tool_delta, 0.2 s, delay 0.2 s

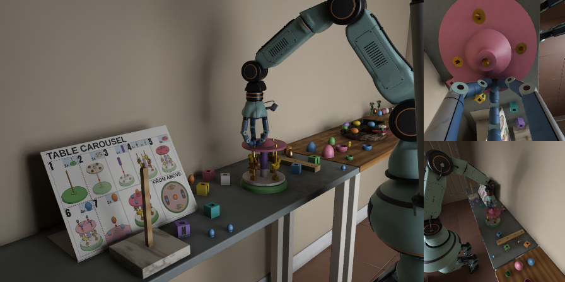R 144 372 1355, 0 100 0, 3 0 -100, 11, tips 0 -13 145, 12 7 146, -13 7 146. Base. Camera 1354, -1 26 97, 100 2 0

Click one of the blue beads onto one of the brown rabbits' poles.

R500500513500500500519t500529480i465478467m536480468
